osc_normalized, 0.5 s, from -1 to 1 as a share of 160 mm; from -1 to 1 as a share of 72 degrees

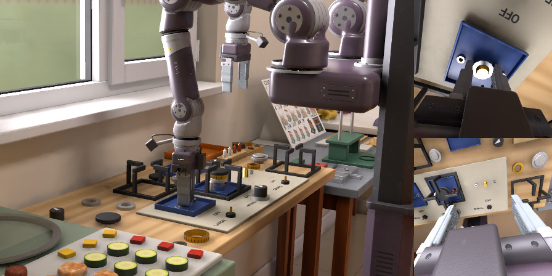R 377 -171 273, 0 0 -100, 0 -100 0, 94. L 335 175 33, -1 0 -100, -24 97 0, 34. Base. Camera -432 1540 514, 45 -87 -21, -88 -47 3

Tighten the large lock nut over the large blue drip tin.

[0.000, 0.002, 0.000, 0.000, 0.000, 0.000, -1.00, 0.000, 0.000, 0.000, -0.001, 0.000, 0.032, 0.02, 0.000, 0.000, 0.000]
